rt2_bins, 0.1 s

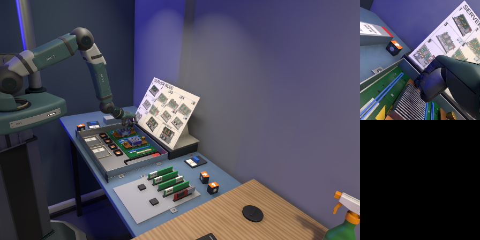R 202 560 891, 7 25 -96, 27 93 26, 0, tips 21 44 80, 18 46 124, 6 44 75. Base. Camera 1090 -453 1548, -44 80 -40, 85 52 9

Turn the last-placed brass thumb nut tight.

0 129 129 128 128 128 128 255 128 128 128 128 128 128 128 128 128 128 128 128
